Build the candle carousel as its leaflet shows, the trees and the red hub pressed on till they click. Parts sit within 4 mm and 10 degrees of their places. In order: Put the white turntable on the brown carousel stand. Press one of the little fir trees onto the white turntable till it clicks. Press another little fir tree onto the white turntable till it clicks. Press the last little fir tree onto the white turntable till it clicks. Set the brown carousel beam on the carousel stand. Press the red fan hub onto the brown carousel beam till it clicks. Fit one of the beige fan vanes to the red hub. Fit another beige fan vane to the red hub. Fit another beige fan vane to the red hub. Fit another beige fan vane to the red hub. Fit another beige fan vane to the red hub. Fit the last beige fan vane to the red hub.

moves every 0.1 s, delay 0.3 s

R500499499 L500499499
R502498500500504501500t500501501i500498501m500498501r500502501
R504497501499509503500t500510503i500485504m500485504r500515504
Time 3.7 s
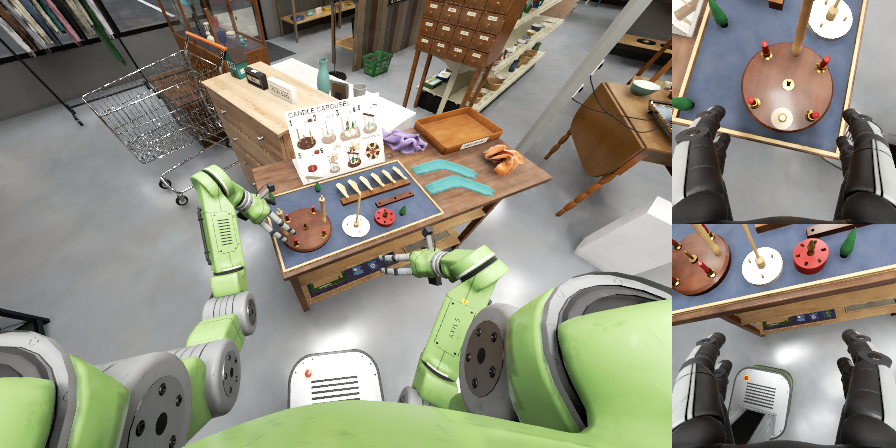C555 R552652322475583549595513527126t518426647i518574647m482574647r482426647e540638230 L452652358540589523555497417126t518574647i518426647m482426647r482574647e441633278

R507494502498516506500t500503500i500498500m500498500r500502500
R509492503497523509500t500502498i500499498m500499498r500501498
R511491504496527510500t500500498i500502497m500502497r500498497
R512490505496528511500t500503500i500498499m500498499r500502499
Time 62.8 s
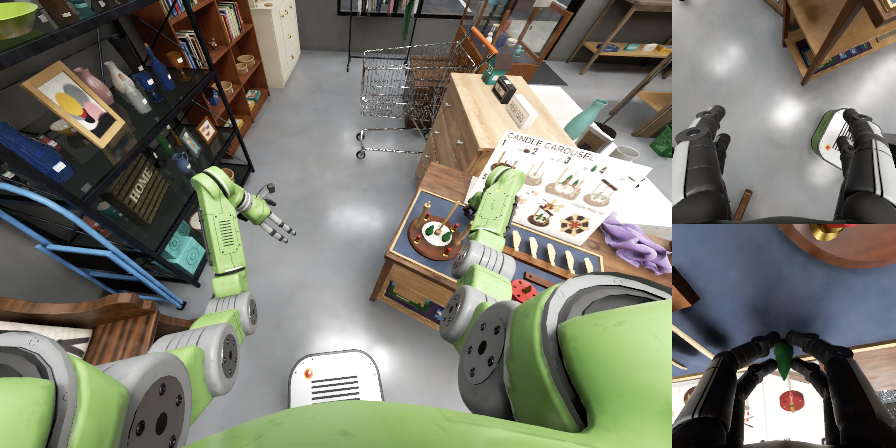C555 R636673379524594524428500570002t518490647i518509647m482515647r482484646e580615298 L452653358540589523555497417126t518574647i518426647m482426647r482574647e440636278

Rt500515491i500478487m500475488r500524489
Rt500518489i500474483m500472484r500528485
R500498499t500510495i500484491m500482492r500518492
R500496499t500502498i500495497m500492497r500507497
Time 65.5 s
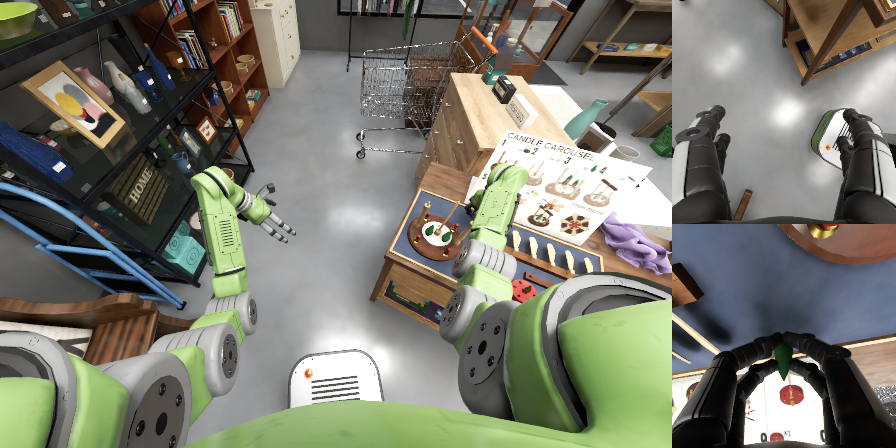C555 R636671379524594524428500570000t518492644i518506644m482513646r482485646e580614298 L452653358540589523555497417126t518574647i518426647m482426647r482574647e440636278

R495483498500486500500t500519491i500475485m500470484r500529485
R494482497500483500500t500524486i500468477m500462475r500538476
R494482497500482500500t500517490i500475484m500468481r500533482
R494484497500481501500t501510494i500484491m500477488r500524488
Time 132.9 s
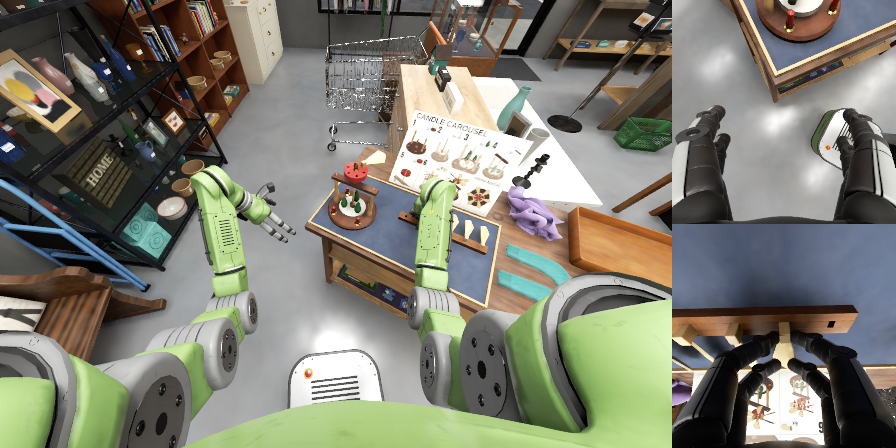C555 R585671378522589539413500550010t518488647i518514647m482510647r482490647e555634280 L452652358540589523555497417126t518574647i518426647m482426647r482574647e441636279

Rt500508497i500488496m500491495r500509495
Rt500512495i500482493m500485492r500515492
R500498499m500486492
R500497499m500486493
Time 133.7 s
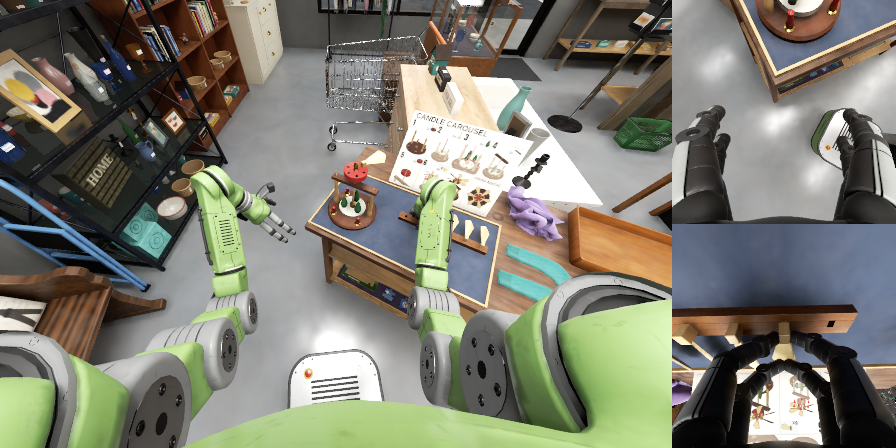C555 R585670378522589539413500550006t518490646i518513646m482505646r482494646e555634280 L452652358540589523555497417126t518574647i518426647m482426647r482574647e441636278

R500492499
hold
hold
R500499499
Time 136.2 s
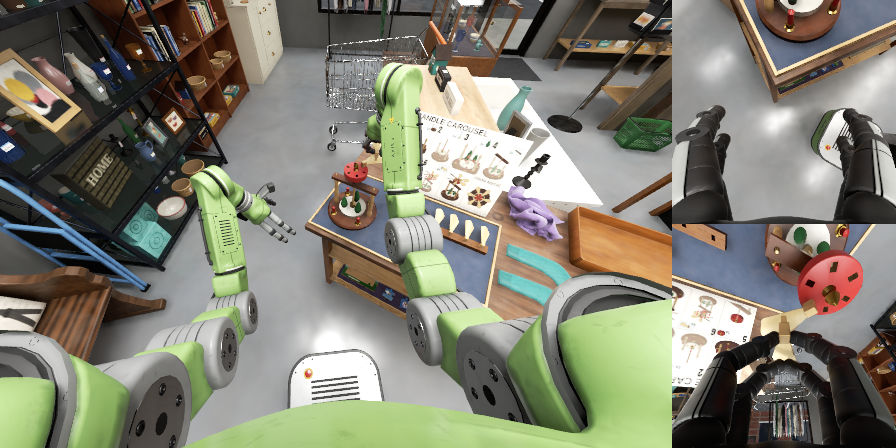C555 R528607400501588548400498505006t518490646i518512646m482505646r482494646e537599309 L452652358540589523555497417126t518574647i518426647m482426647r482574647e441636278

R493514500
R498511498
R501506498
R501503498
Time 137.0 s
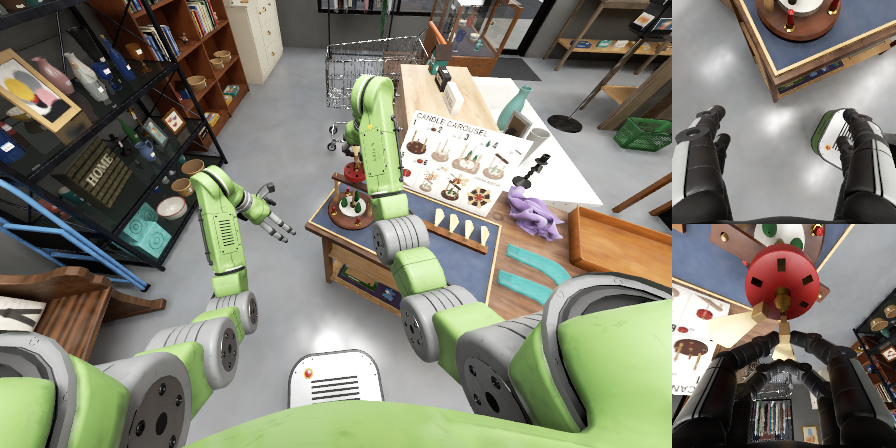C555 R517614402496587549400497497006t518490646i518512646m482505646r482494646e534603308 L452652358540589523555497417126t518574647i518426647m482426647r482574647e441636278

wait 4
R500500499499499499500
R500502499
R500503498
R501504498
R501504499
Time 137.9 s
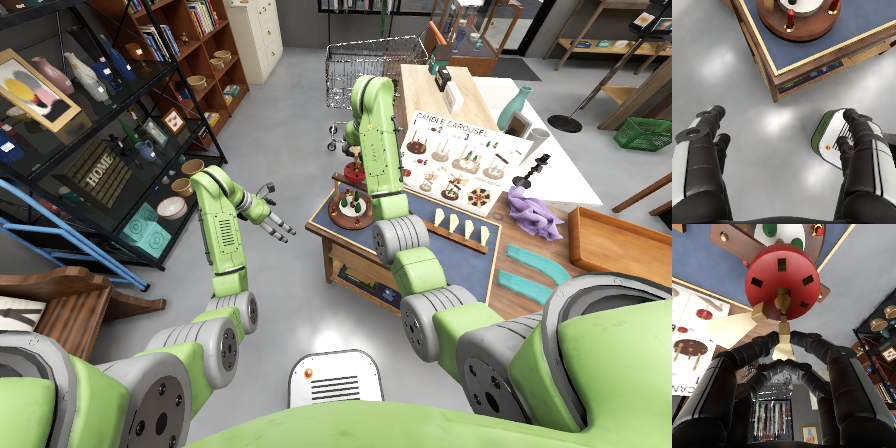C555 R517615402496587548400498496006t518490646i518512646m482505646r482494646e534602309 L452652358540589523555497417126t518574647i518426647m482426647r482574647e441636278

R501504499
hold
hold
hold
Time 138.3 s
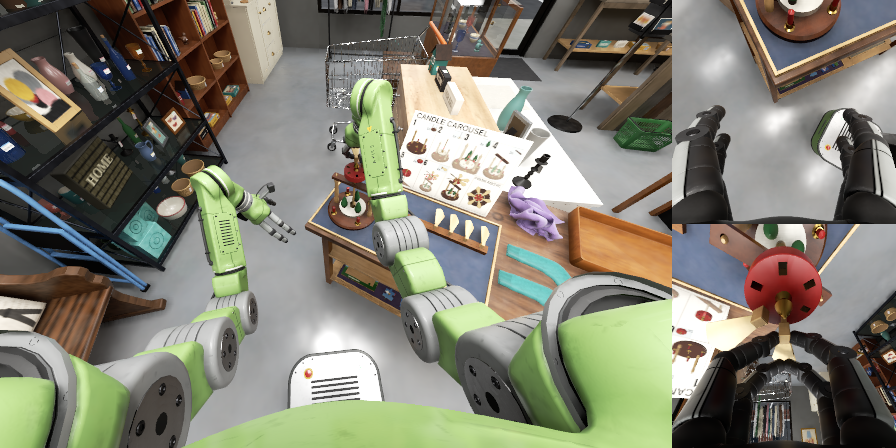C555 R517617402496587548400498496006t518490646i518512646m482505646r482494646e534604308 L452652358540589523555497417126t518574647i518426647m482426647r482574647e441636278

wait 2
R500502498
R500504498
R501505499
R501504499
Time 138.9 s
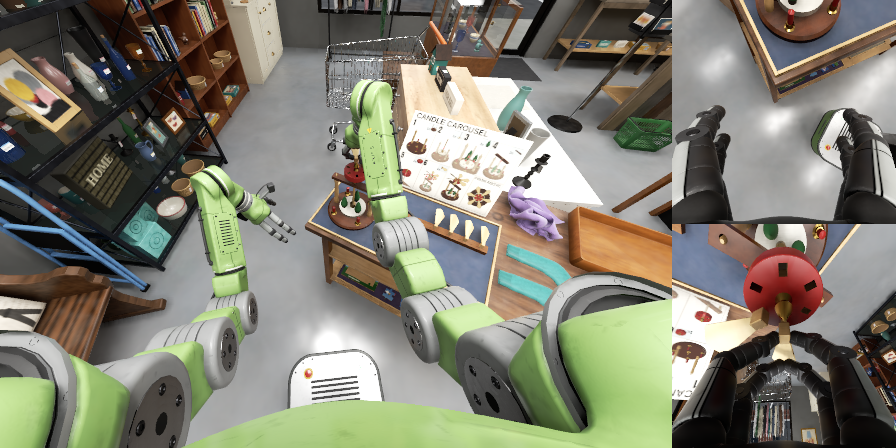C555 R517617402496587548400498496006t518490646i518512646m482505646r482494646e534604308 L452652358540589523555497417126t518574647i518426647m482426647r482574647e441636278

R502502499500504500500
R503500498500508500500
R505499498500512500500
R506499498500516500500
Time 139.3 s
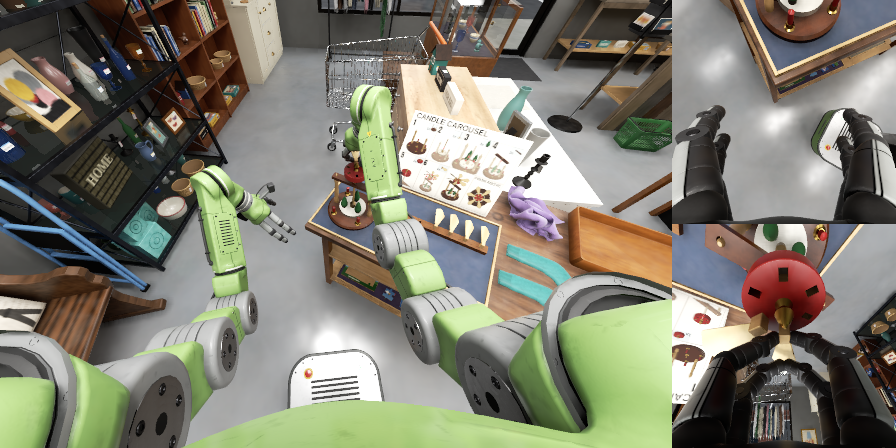C555 R517619402497588548400498497006t518490646i518512646m482505646r482494646e534605308 L452652358540589523555497417126t518574647i518426647m482426647r482574647e441636278

R506500498500518500500
R506500497500518500500
R506500496500518499500
R506499496500519499500t500512495i500485494
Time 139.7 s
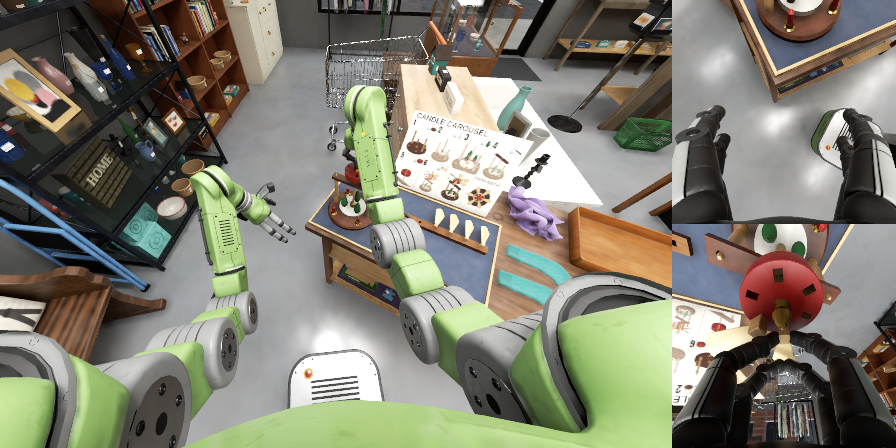C555 R520619402507588548402498520006t518490646i518512646m482505646r482494646e532604308 L452652358540589523555497417126t518574647i518426647m482426647r482574647e441636278

R506499496500519500500
R506500496500519500500
R506500495500519500500
R506499494500518500500
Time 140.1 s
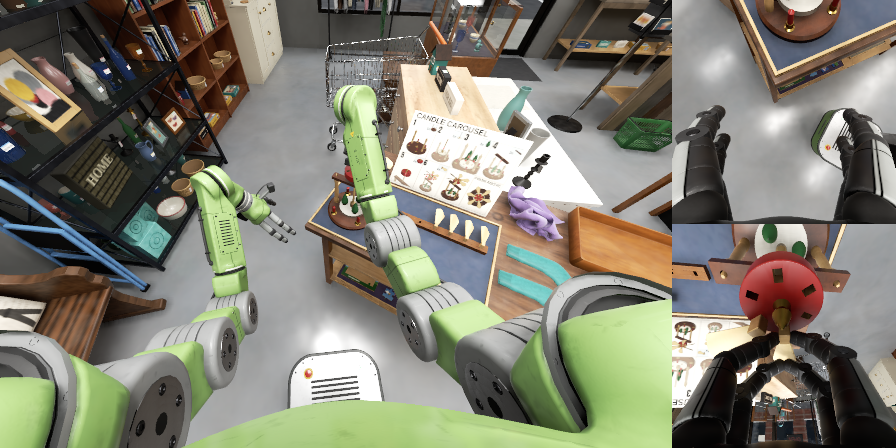C555 R523619401521588544411498546006t518490646i518513646m482505646r482494646e529603309 L452652358540589523555497417126t518574647i518426647m482426647r482574647e441636278

R505499494500518499500
R504500494500519499500
R504500494500519500500
R504499494500517500500
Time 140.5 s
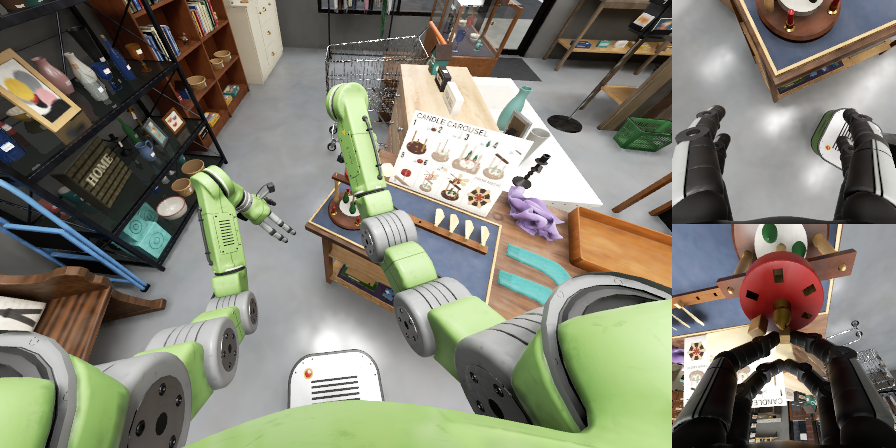C555 R525619399532587537427498568006t518490646i518513646m482505646r482494646e527600310 L452652358540589523555497417126t518574647i518426647m482426647r482574647e441636278

R504499494500515500500
R503500495500513500500
R502499496500510500500
R502499496500507500500
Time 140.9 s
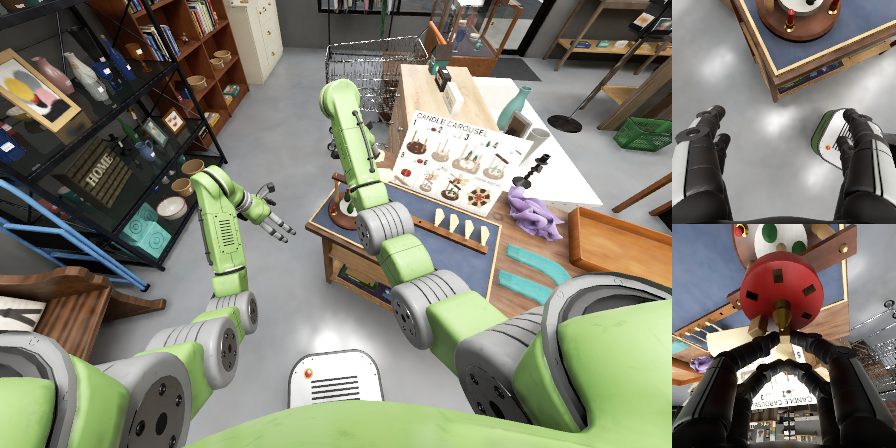C555 R527619397540587527447498585006t518490646i518513646m482505646r482494646e525596312 L452652358540589523555497417126t518574647i518426647m482426647r482574647e441636278

hold
hold
hold
hold
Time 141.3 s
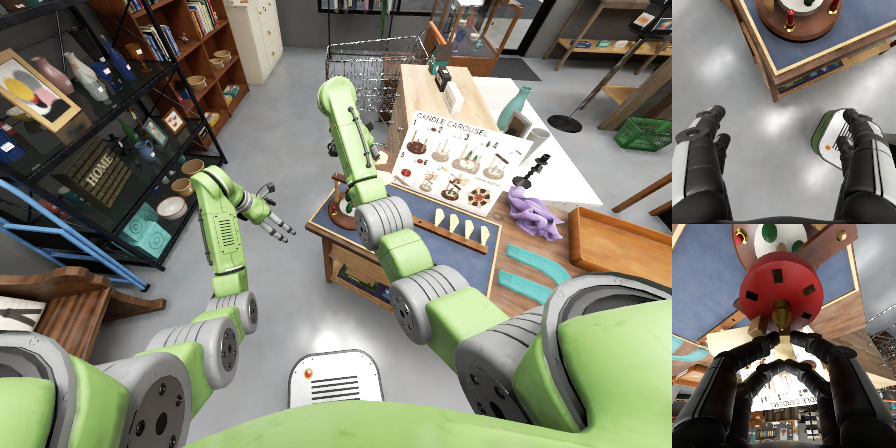C555 R528619395543587523457498590006t518490646i518513646m482505646r482494646e524594313 L452652358540589523555497417126t518574647i518426647m482426647r482574647e441636278

hold
R502500498
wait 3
Rt500506498i500492497m500493497r500507497
Rt500499500i500499500m500499500r500501500
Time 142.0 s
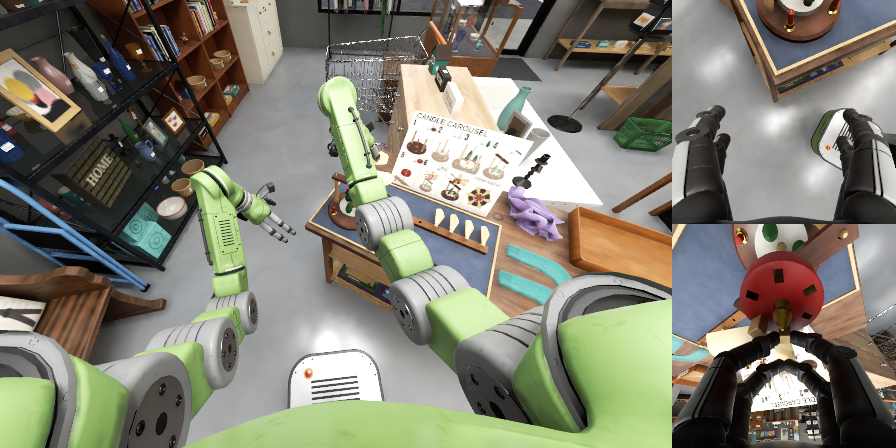C555 R528619395543587523456498590006t518490646i518513646m482505646r482494646e524594313 L452652358540589523555497417126t518574647i518426647m482426647r482574647e441636278

Ri500501500m500501500r500499500
Rt500499500i500501500m500501500r500498500
Rt500498500i500502500m500502500
Rt500497500i500502500m500502500r500498500
Rt500496500i500503500m500503500r500497500
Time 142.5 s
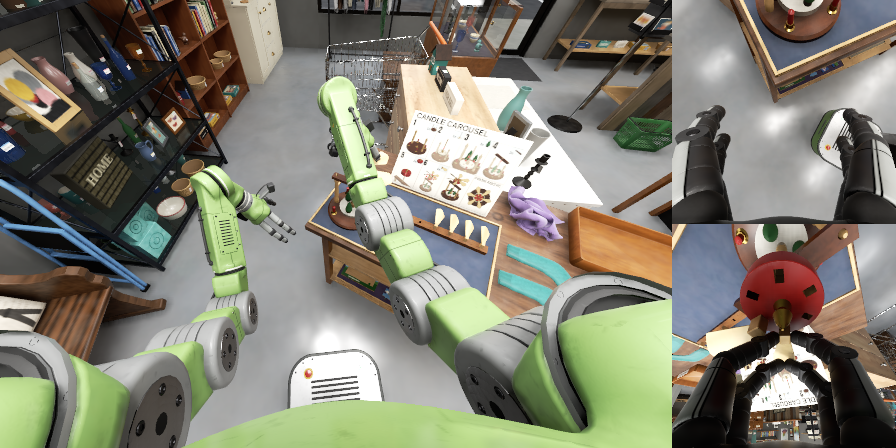C555 R528620395543587523456498590010t518488647i518515647m482507646r482492646e524594313 L452652358540589523555497417126t518574647i518426647m482426647r482574647e441636278

Ri500501500
Ri500499500
hold
hold
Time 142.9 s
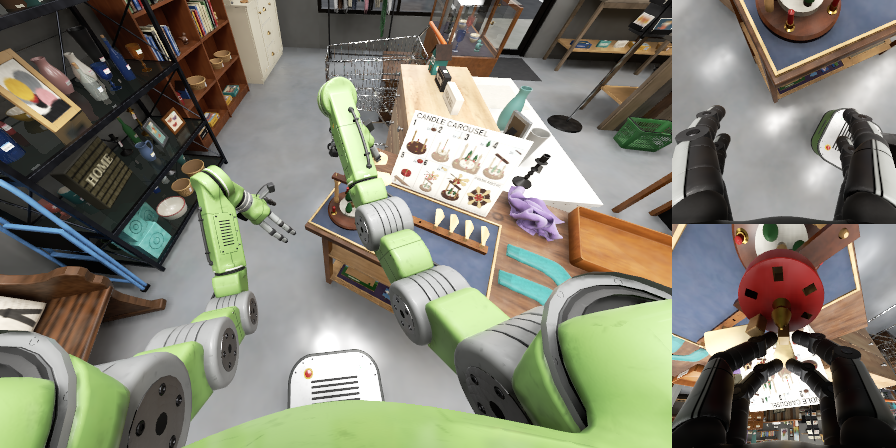C555 R528620395543587523456498590016t518485647i518517647m482510646r482490646e524594313 L452652358540589523555497417126t518574647i518426647m482426647r482574647e441636278

hold
R500490497t500495500i500503500m500508500r500493500
R502482495500499500500r500492500
R513480493500497501500t500497500i500503500
R528484492499494502500m500504501
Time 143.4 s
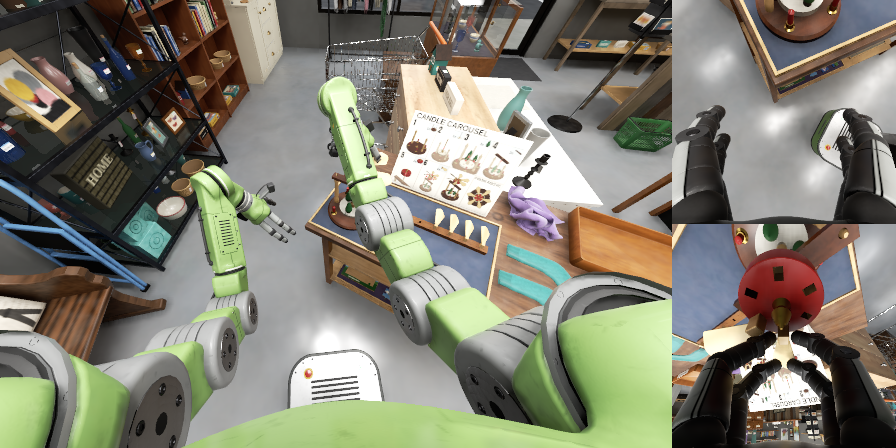C555 R528618395543587523457498590017t518483647i518516647m482512646r482488646e524594313 L452652358540589523555497417126t518574647i518426647m482426647r482574647e441636278

R542492491498492502500e525505492
R551502490498491501500m500501500e529514489
R552514486499490500500e529524485
R549522483499490500500e528530482
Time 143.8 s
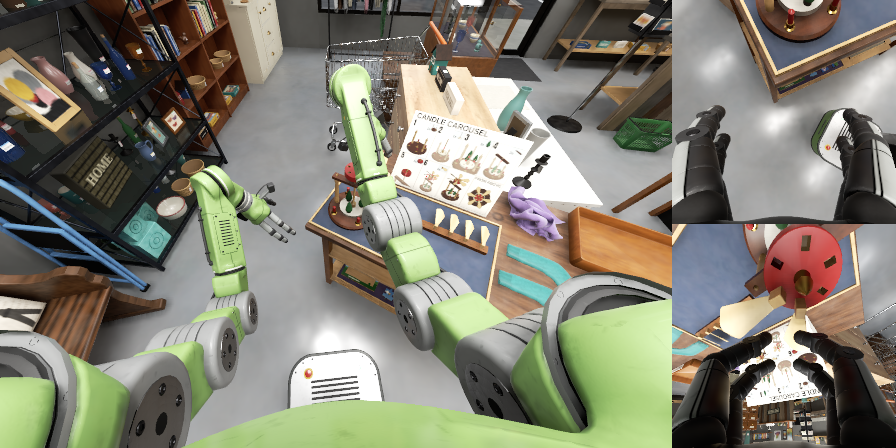C555 R538612393539588525449498586023t518480647i518519647m482519647r482481646e531594311 L452652358540589523555497417126t518574647i518426647m482426647r482574647e441636278

R545526481499491500500e526530479
R543529479499491500500
R541531479499491500500
R540534479499491500500
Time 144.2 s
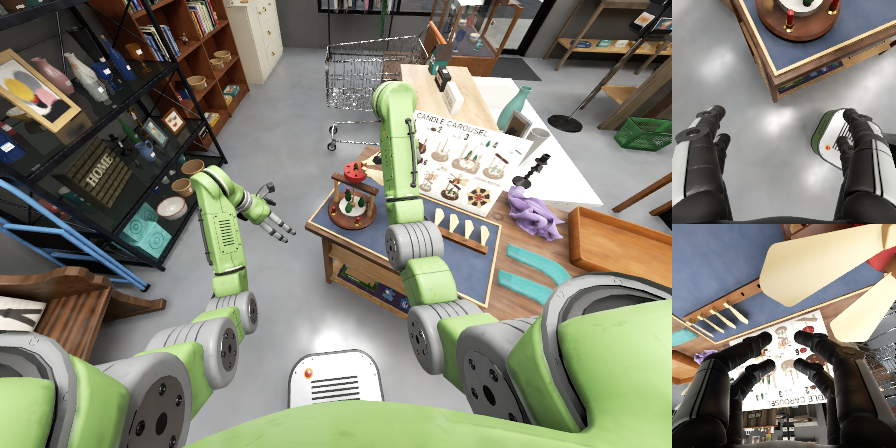C555 R558620386534589530437498578023t518480647i518519647m482519647r482481646e542605302 L452652358540589523555497417126t518574647i518426647m482426647r482574647e440636278

R538536480499490500500
R537537481499490499500
R535539481500490499500
R533540482500490499500
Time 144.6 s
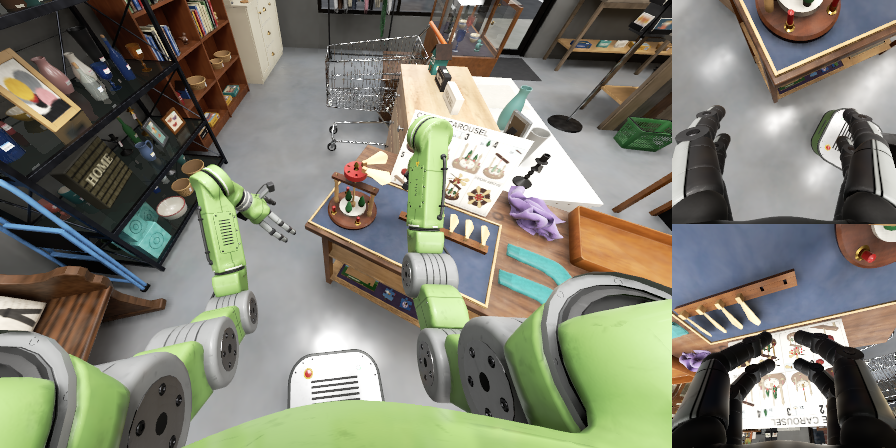C555 R575635378529590533426499568023t518480647i518519647m482519647r482481646e551618291 L452652358540589523555497417126t518574647i518426647m482426647r482574647e441636279

R529538484500490499500
R525534487501491499500
R520528490501494500500
R513522493500496500500
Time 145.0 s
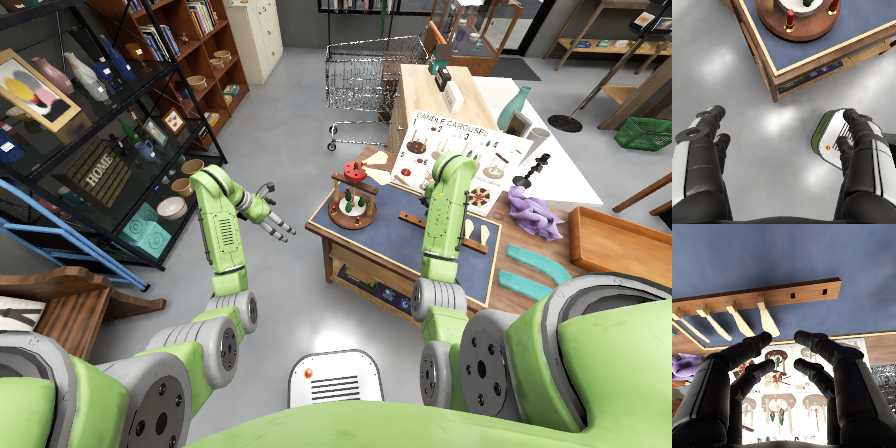C555 R589652371525590537417500556023t518480647i518519647m482519647r482481646e556628280 L452652358540589523555497417126t518574647i518426647m482426647r482574647e440636279

R507514498
R502508500
R501503500
R500502499
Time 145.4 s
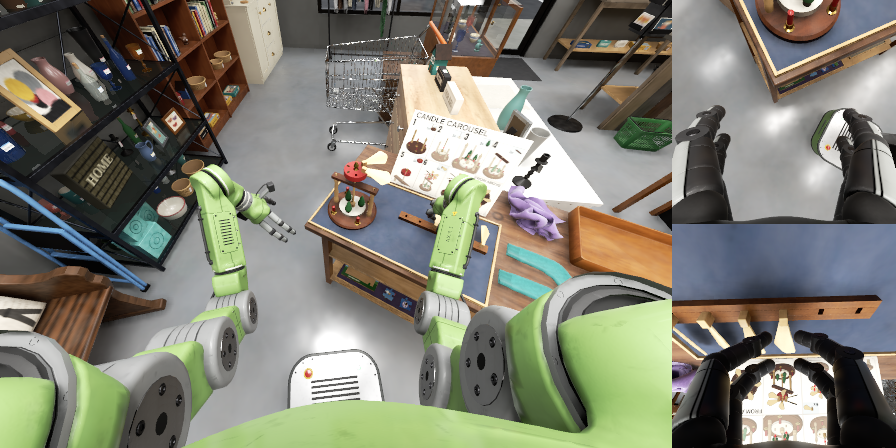C555 R596662369522589539413500550023t518480647i518519647m482519647r482481646e558632275 L452652358540589523555497417126t518574647i518426647m482426647r482574647e440636279

hold
hold
hold
hold
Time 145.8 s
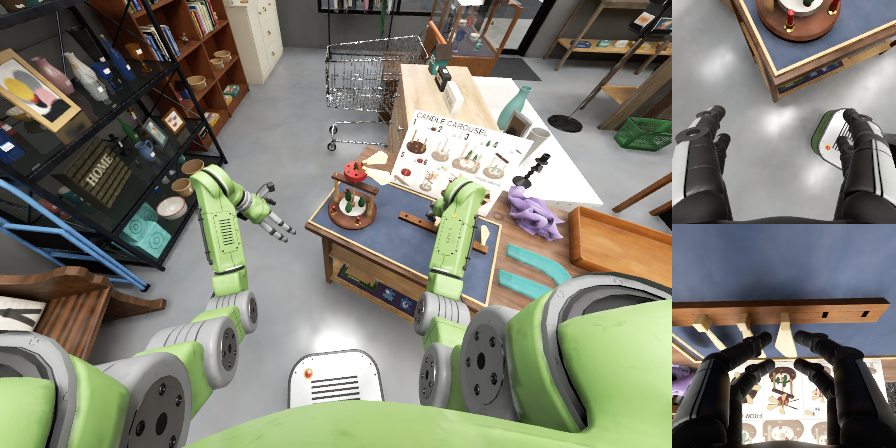C555 R596663369522589539413500550023t518480647i518519647m482519647r482481646e558632275 L452652358540589523555497417126t518574647i518426647m482426647r482574647e440636279

hold
hold
hold
hold
hold
R499499500
hold
R499499499
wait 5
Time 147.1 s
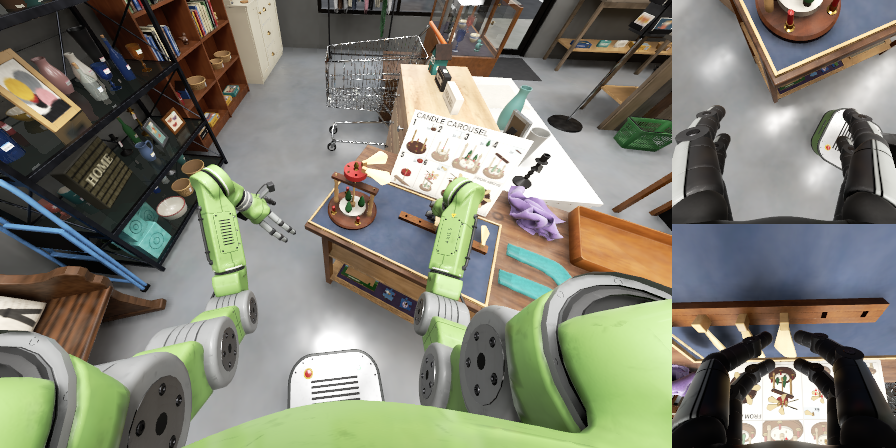C555 R596663369522589539413500550023t518480647i518519647m482519647r482481646e558632275 L452652358540589523555497417126t518574647i518426647m482426647r482574647e440636279

R500506501
R501512503501500499500
R501513503
R501511503
R501508502
R501505500
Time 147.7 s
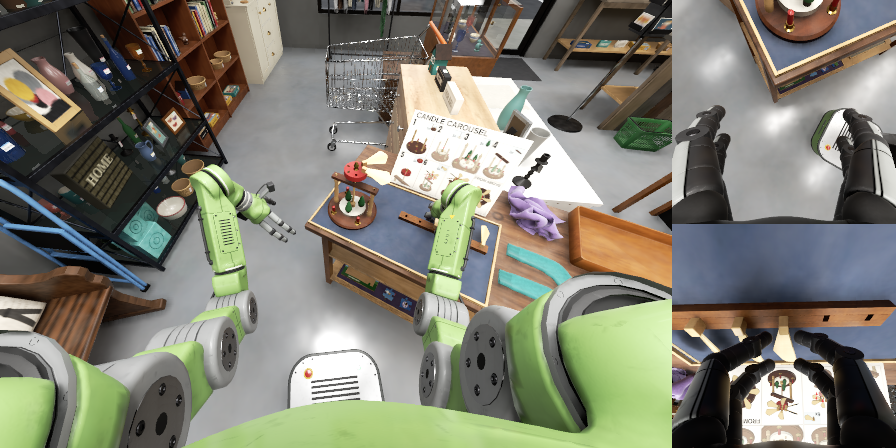C555 R596667370523589539413500550023t518480647i518519647m482519647r482481646e558633275 L452652358540589523555497417126t518574647i518426647m482426647r482574647e440636279

R500502499
hold
R500499499
Rt500503500i500497500m500497500r500502501
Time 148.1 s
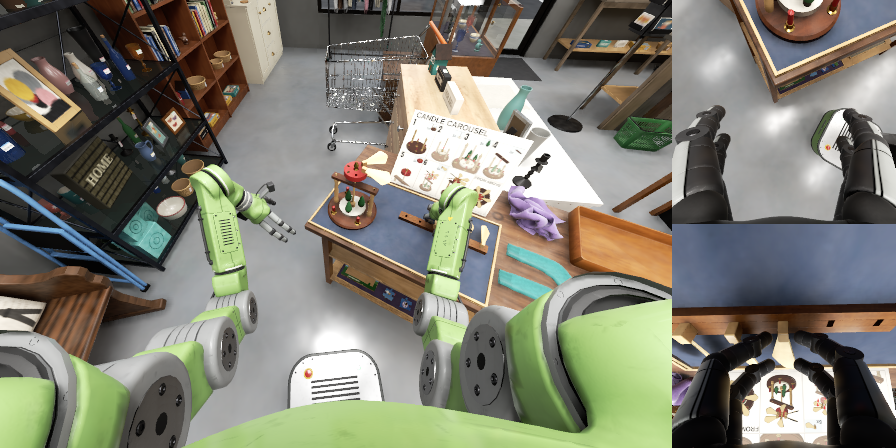C555 R597670371523589540413500550023t518480647i518519647m482519647r482481646e558634275 L452652358540589523555497417126t518574647i518426647m482426647r482574647e440636279

Rt500506500i500495500m500495500r500504501
Ri500495500r500504500
Rt500506500i500494500m500495500r500506500
Rt500506500i500494500m500495500r500506500
Rt500506500i500494500m500495500r500505500
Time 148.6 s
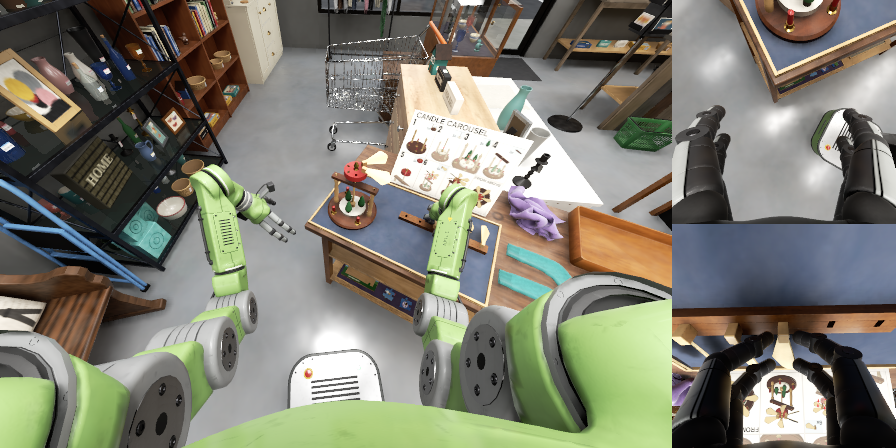C555 R597670371523589540413500550016t518484647i518516647m482516647r482483647e558634275 L452652358540589523555497417126t518574647i518426647m482426647r482574647e440636279

Rt500500499i500499499m500495500r500506499
Rm500495500r500506500
Rm500495500r500505500
Rt500505499i500494499m500497499r500502499
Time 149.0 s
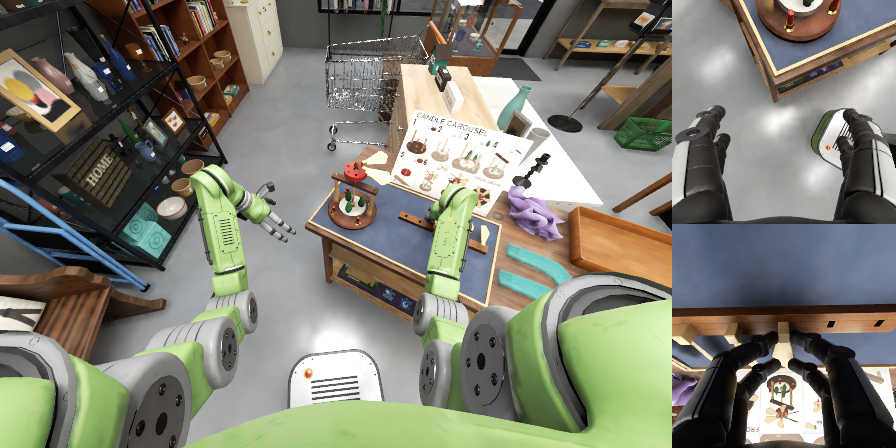C555 R597670371523589540413500550008t518488648i518513648m482510647r482490647e558634275 L452652358540589523555497417126t518574647i518426647m482426647r482574647e440636279

Rt500509497i500488496m500492495r500508495
Rt500513495i500482493m500486492r500513492
Ri500481491m500486492r500514492
R500498499
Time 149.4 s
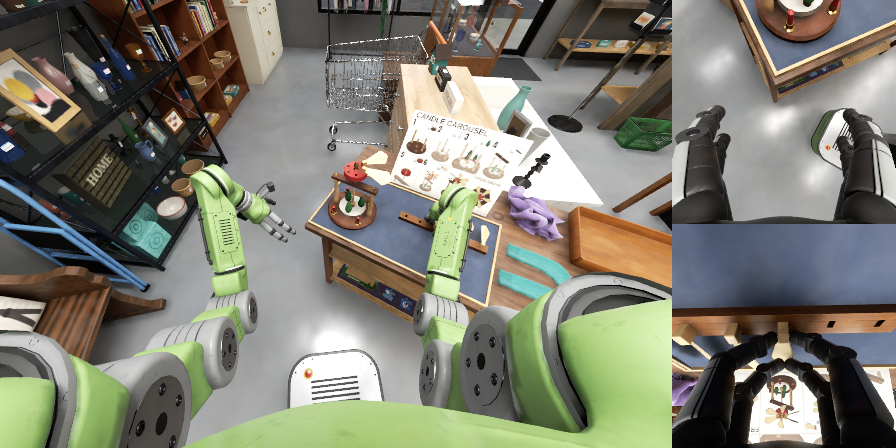C555 R597670371523589540413500550008t518488647i518512647m482507647r482493647e558634275 L452652358540589523555497417126t518574647i518426647m482426647r482574647e440636279

R500497499t500512495
R499493499i500482492
R499491499
R500490499
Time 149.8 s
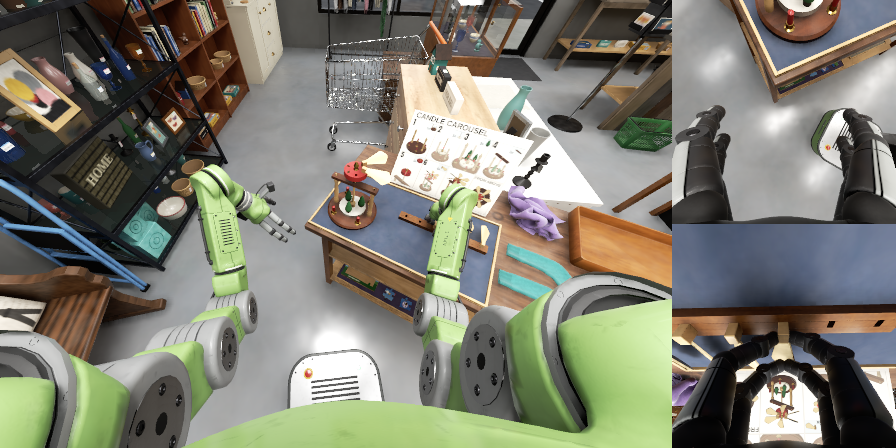C555 R597670371523589540413500550006t518489647i518511647m482506645r482495645e558634275 L452652358540589523555497417126t518574647i518426647m482426647r482574647e440636279

R500490499
R500492499
hold
hold
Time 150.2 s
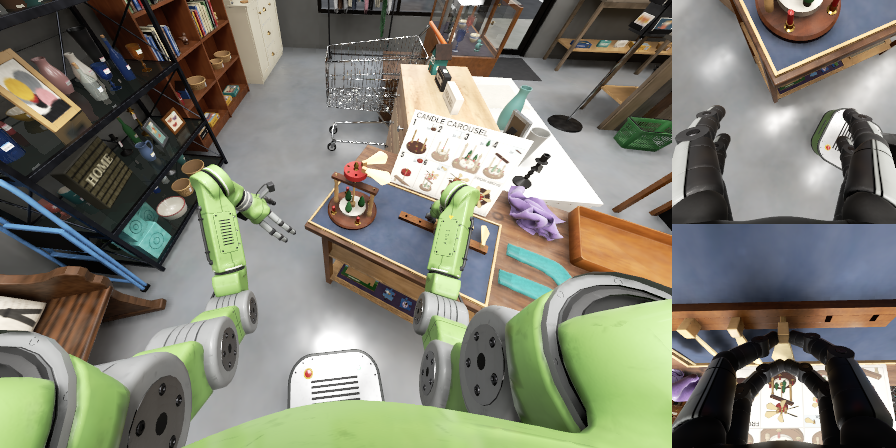C555 R597666371523589540413500550006t518489647i518511647m482506645r482495645e558633276 L452652358540589523555497417126t518574647i518426647m482426647r482574647e440636279

hold
R494491502500499500500
R487481506500497500500
R479470511500496500500
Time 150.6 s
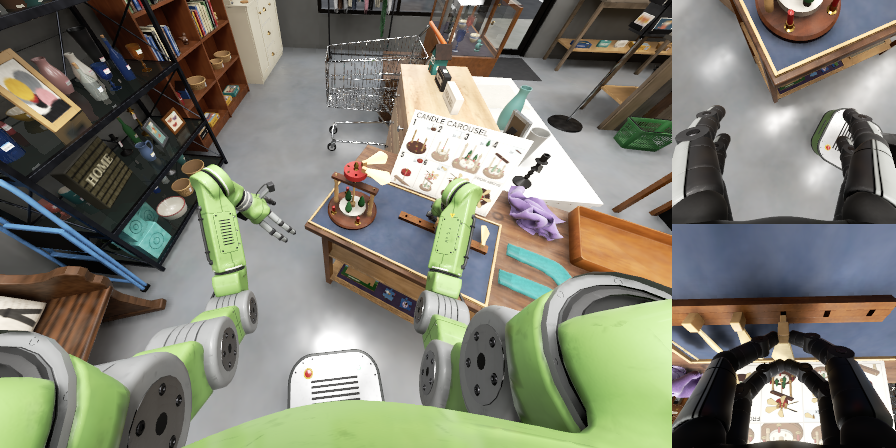C555 R597665371523589540413500550006t518489647i518511647m482506645r482495645e558633276 L452652358540589523555497417126t518574647i518426647m482426647r482574647e440636279

R472465515500494501500
R467462517500493501500
R465461518500493500500
R465462518501494500500
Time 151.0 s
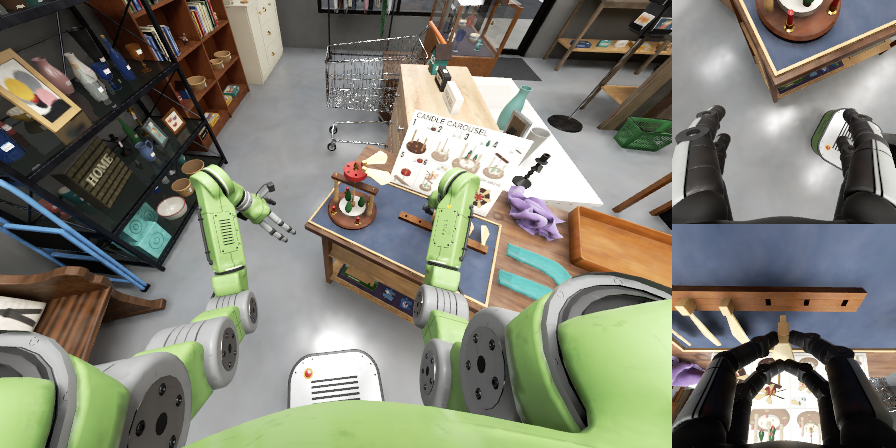C555 R588654376520589541410500544006t518489647i518511647m482506645r482495645e557629281 L452652358540589523555497417126t518574647i518426647m482426647r482574647e440636279

R465462518501493500500
R465462518500493500500
R464462518500493500500
R463463517501493501500
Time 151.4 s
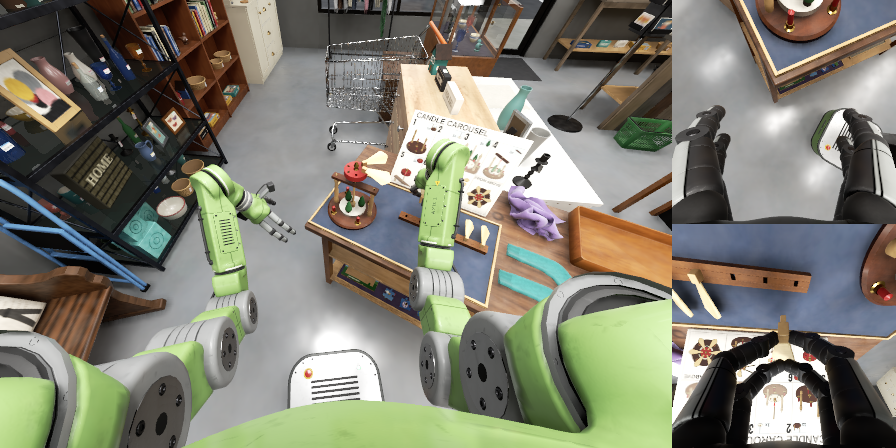C555 R573638384516588544406500535006t518489647i518511647m482506645r482495645e554621290 L452652358540589523555497417126t518574647i518426647m482426647r482574647e441636279

R462463516502493501500
R461465514502494500500
R458468512502494500500
R456471511501493500500
